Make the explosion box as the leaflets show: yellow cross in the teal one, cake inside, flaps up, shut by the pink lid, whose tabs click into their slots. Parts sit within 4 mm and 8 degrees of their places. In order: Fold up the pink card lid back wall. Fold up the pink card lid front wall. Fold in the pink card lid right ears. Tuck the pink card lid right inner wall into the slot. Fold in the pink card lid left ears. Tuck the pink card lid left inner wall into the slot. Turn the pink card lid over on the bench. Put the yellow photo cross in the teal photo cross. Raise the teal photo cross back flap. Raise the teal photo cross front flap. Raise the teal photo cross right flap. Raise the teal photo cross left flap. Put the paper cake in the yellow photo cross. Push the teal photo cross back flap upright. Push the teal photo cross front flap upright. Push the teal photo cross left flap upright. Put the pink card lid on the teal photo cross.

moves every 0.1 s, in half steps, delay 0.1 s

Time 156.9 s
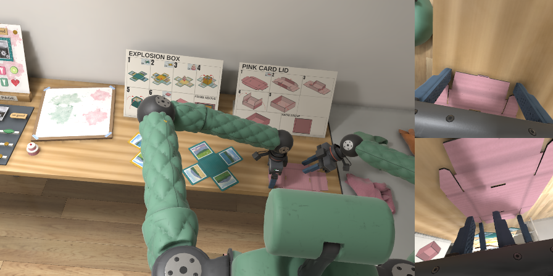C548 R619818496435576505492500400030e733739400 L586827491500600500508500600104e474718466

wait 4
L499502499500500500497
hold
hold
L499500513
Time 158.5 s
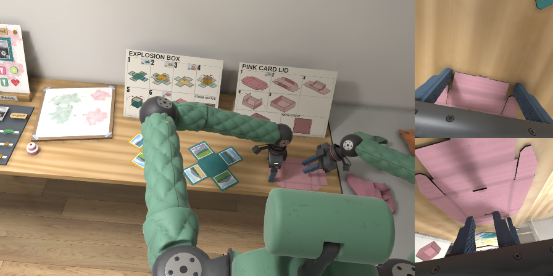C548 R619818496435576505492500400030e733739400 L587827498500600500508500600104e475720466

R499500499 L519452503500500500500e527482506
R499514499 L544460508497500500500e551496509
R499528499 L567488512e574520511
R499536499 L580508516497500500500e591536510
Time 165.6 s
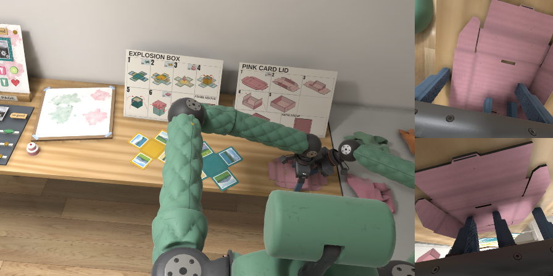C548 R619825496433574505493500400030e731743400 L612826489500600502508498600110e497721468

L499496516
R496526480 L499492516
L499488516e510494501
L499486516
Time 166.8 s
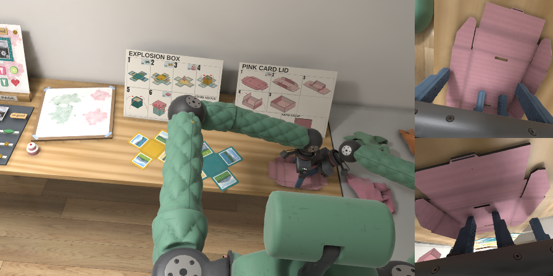C548 R620825496433574506492500400028e732743400 L612822490500600502508498600110e497719468

L499516486
L500514497
L500508508
L498500514
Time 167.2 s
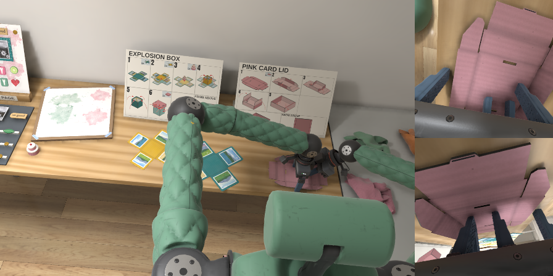C548 R620825496433574506492500400028e732743400 L612826488500600503508497600110e497720468

L498492514503500500500
L499486510
L499480513506500500500e510490501
L501476517508500500500e513484501
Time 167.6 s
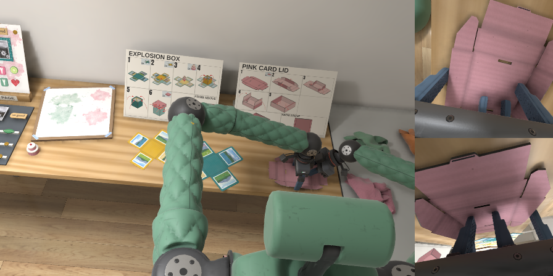C548 R620825496433574506492500400028e732743400 L612825490500600504508497600110e497720468

L500474521511500499500
L500478527513498498500
L499486528514498496500
L499488531515498498500
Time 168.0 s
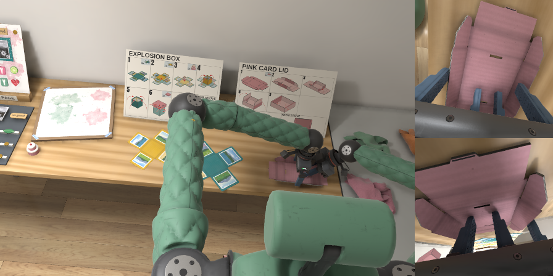C548 R620825496433574506492500400028e731743400 L612821492500600508509492599110e497716468

R495526493 L500494530
L500496527
R494526495 L499498518
L498496509
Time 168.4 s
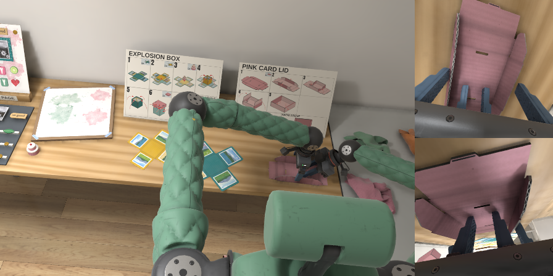C548 R620825496433574506492500400028e731743400 L613820499501599514508486599110e498715468

L497496503
hold
L497498503500500500500
L497504503489502501500
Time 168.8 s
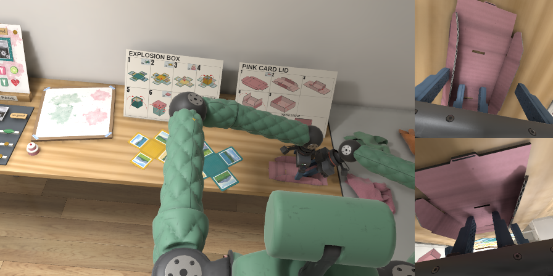C548 R620825496433574505492500400028e731743400 L613819500501599515508485599110e498715468

L499510504479502500500e511534499
L497514497477502490500e493542499
L495512487482500478500
R494526495 L493510481491500468500
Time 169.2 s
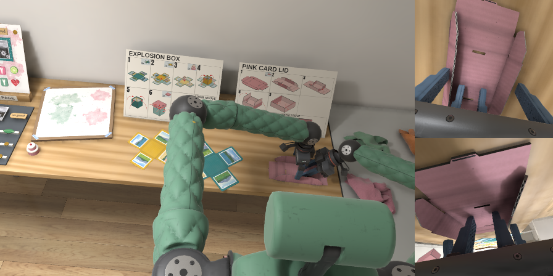C548 R620825496433574505492500400028e731743400 L613821500503600503509497600110e497720468

L493510478497500459500
L495512482495500455500
L497512489495500452500e420580478
L498510496496500451500e422586473
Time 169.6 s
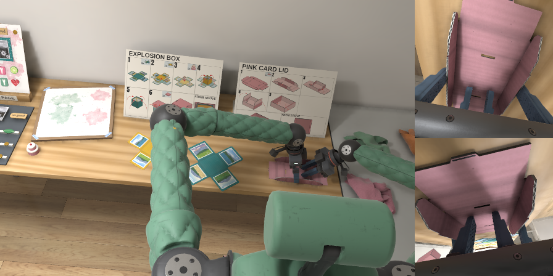C548 R620825496434575505492500400028e731743400 L613823496529596498509500600110e481730466

L498508496496500451500e425590467
L496506496495500455500e437590465
L494504497495500461500
L496502499499500475500
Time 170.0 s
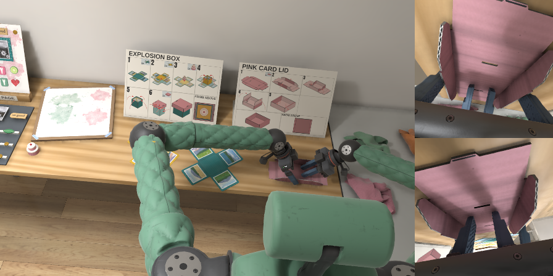C548 R620825496434575505492500400028e732743400 L613825496558581495509500600110e465745461

L499500499499500489487
hold
hold
hold
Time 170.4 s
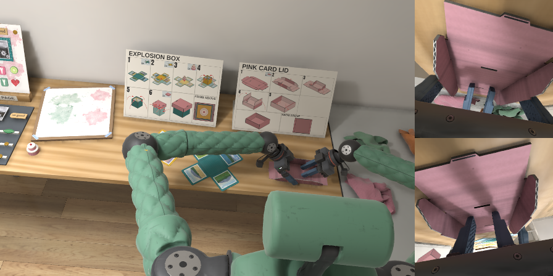C548 R620825496434575505492500400028e732743400 L612825496567574494509500600102e461752458

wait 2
R494510495 L497498497500498500496
R497492494
R503472494501500490500
R511452494501500482500
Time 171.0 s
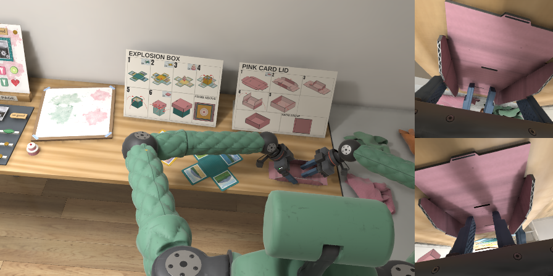C548 R620825496434575505492499400030e732743400 L612825496567574494509500600100e460751458

R522444493499502472500e499444518
R531452493497502462500
R535470494496500456500
R537486495496498451540
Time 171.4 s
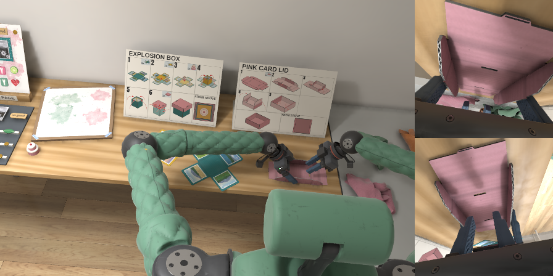C548 R623817495446584505491500400030e733732401 L612825496567574494508500600100e460751458

R538494497496500448540 L500500500
R539494495496500448540e463466553
R535494494495500452540e461470551
R528494496495500461540e467476546
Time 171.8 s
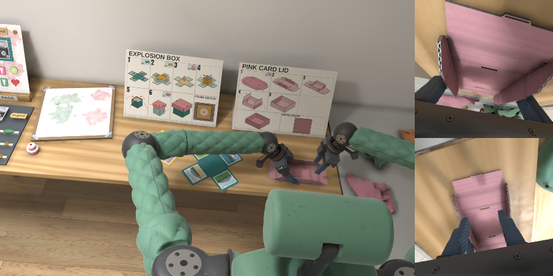C548 R632814494481598502491500400058e729724408 L612825496567574494508500600100e460751458

R514496496497500476540
R506498497
hold
hold
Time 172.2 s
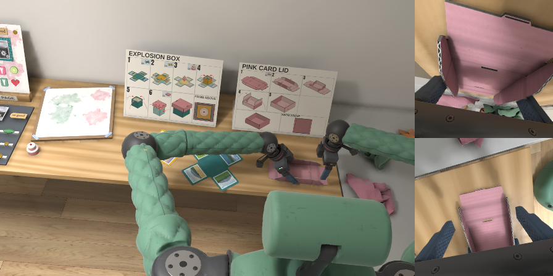C548 R636813494500600500491500400110e726720412 L612825496567574494509500600100e460752458

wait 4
R497498497
hold
hold
hold
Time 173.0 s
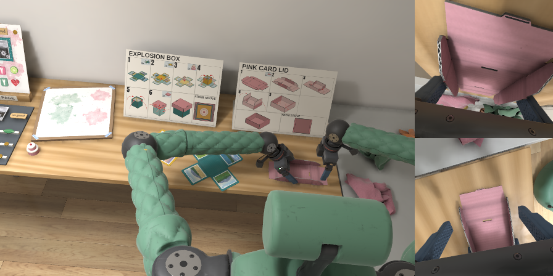C548 R636813494500600500491500400110e726720413 L612825496567574494509500600100e460752458

R497518497
R494536497501502499500
R494544497
R494538497
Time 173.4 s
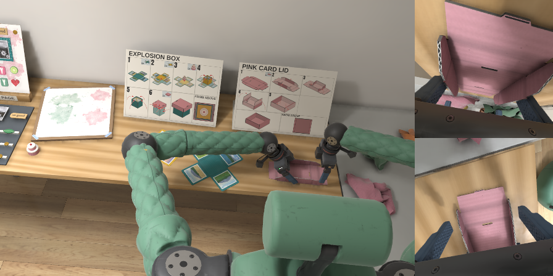C548 R636818494500600500490500400110e725721413 L612825496567574494509500600100e460752458

R497532497
R497526497
R497514497
hold
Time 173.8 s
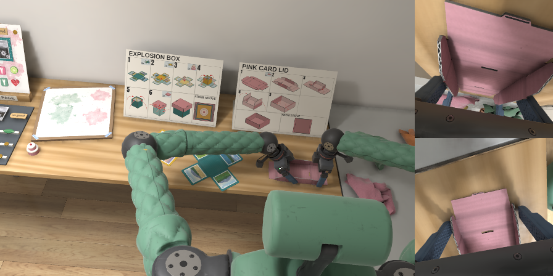C548 R635825494500600500490500400110e724725414 L612825496567574494509500600100e460752458

hold
R499496499500500500460
R499496499500500500460
R499496499500500500460
R499498499500500500463
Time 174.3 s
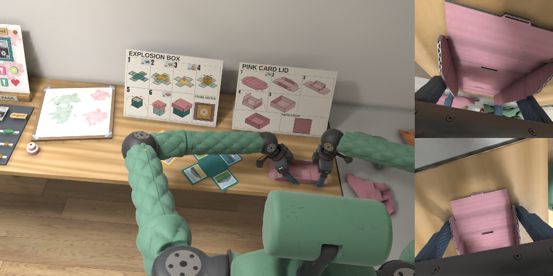C548 R635825494500600500490500400093e724726415 L612825496567574494509500600100e460752458

hold
hold
hold
hold
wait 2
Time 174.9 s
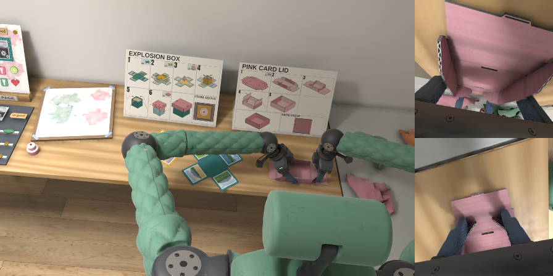C548 R635826494500600500490500400056e724726415 L612825496567574494509500600100e460752458

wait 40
R496496499
R482496499e481502521
R466496502e473504530
R455496502e470504533
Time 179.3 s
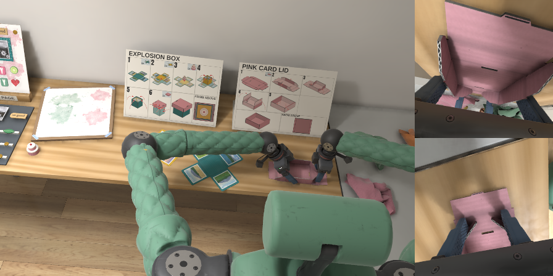C548 R634826494500600500490500400056e723725415 L612825496567574494509500600100e460751458

R453498501
R456496501
R459498501500500500509
R473498500
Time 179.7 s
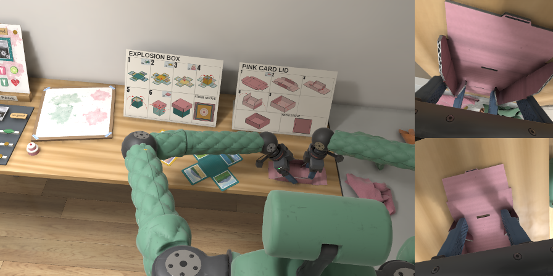C548 R627825495500600500490500400056e718726421 L612825496567574494508500600100e460751458

R484496499
hold
R500496497500500500490
R517494496
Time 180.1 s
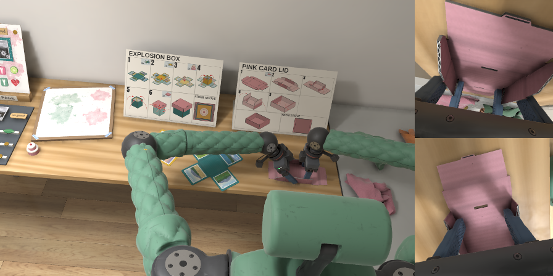C548 R622826495500600500490500400065e716726423 L612825496567574494509500600100e460751458

R539494495
R563494493e531496469
R576496491e532498464
R575494492e534496463
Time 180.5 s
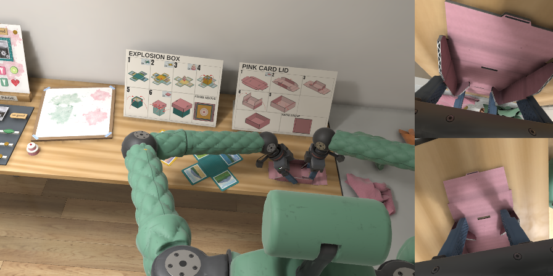C548 R630825494500600500490500400055e721725418 L612825496567574494508500600100e460751458

R565498491500500500540e524502471
R538498494500500500540e513504485
R517498496500500500540
R504504498500500500540
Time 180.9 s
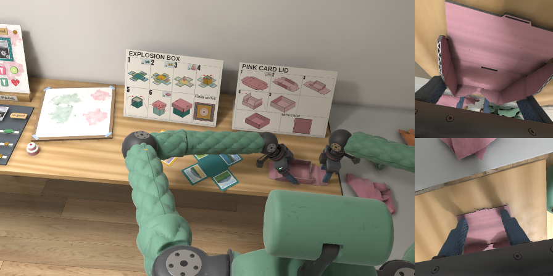C548 R643825493500600500490500400063e727724410 L612825496567574494508500600100e460751458

R500504500501500499519
R499510499
R497506497
R499502499
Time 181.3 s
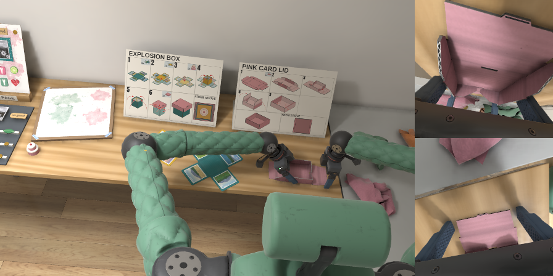C548 R644827493500600500490500400104e728725410 L612825496567574494509500600100e460752458

R499502499500500500484
hold
hold
hold
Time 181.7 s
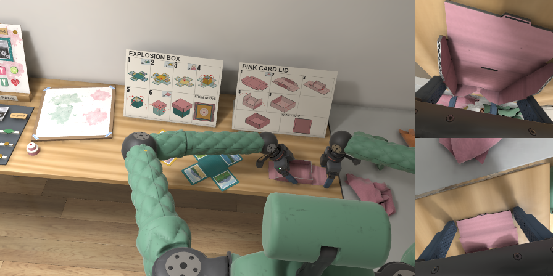C548 R644827493500600500490500400090e728725410 L612825496567574494509500600100e460752458

R499500499
R499494499
R497486497500500500497
R494476497
R491470498
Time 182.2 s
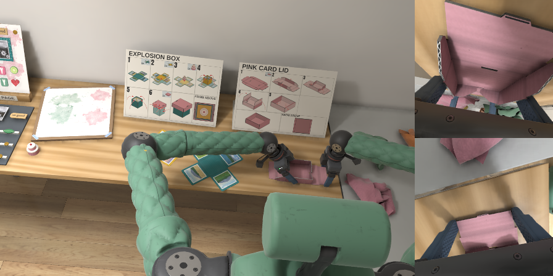C548 R643826493500600500490500400090e728725410 L612825496567574494509500600100e460752458

R489470498
R484470499
R482474499
R480476498
